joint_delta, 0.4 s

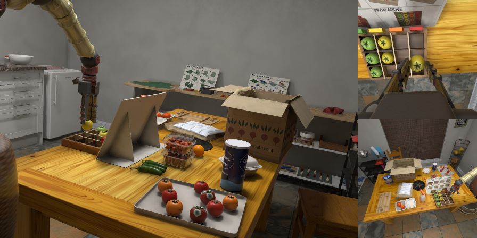R joints -24 34 27 69 0 51 99, 657 277 924, -1 -1 -100, -96 -27 2, 46. Torso joints 251. Base. Camera -201 -967 1302, 76 62 -22, 65 -76 11

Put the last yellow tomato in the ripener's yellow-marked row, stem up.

R476668407310503608522497 B500500500
